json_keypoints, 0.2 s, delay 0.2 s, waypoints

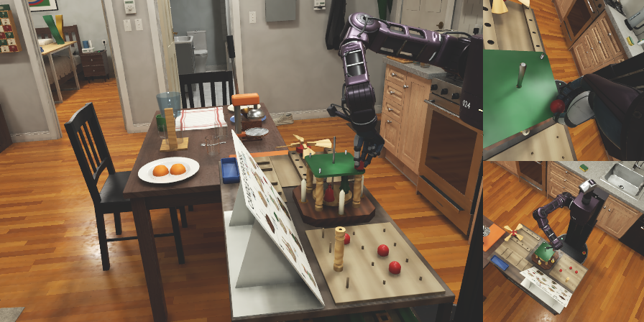R 407 -24 165, 21 16 -96, -77 -58 -26, 21, tips 11 22 104, 21 56 106, 6 56 106, -9 36 48, -19 35 43. Base. Camera 800 914 617, -6 -91 -40, -99 9 -5
{"arm": {"points": [381.6, -43.3, 280.5, 423.1, -12.5, 170.2, 391.2, -36.4, 159.3], "thumb": [10.8, 22.2, 104.4], "index": [20.7, 56.5, 105.8], "middle": [5.9, 55.7, 105.9], "ring": [-8.8, 35.9, 47.6], "little": [-18.6, 35.0, 43.3]}, "base": [0.0, 0.0, 0.000]}

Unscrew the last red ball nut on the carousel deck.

{"arm": {"points": [376.1, -28.4, 280.1, 432.1, -21.7, 171.2, 383.7, -28.0, 157.7], "thumb": [11.9, 16.1, 104.3], "index": [20.2, 62.5, 105.3], "middle": [5.9, 62.2, 105.4], "ring": [-8.8, 36.0, 48.1], "little": [-18.4, 34.9, 43.8]}, "base": [0.3, -0.5, 0.001]}
